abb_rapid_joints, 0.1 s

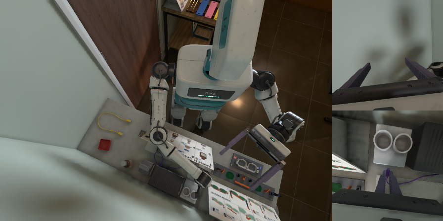R joints 73 1 -91 55 -104 80 74, 530 7 45, 1 -1 -100, -31 -95 0, 12. L joints 53 33 -10 135 -118 73 14, 466 78 555, 69 -72 -7, -73 -68 -12, 128. Torso joints 388. Base. Camera 478 -151 1151, -32 -6 -95, -10 99 -3
T_ROB_R: MoveAbsJ [73.4,0.5,-91.2,55.3,-103.9,79.5,74.3], vmax, fine, tool0;
T_ROB_R: g_MoveTo 11.8;
T_ROB_L: MoveAbsJ [52.7,32.8,-10.2,135.4,-117.6,73.2,14.2], vmax, fine, tool0;
T_ROB_L: g_MoveTo 128.0;
Set_torso [387.6];
Set_base [0.0,0.0,0.0];

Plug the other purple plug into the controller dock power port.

T_ROB_R: MoveAbsJ [73.0,-0.4,-91.4,53.0,-104.0,78.9,72.8], vmax, fine, tool0;
T_ROB_R: g_MoveTo 0.0;
T_ROB_L: MoveAbsJ [52.7,32.8,-10.2,135.5,-117.5,73.2,14.2], vmax, fine, tool0;
Set_base [0.1,0.0,0.0];
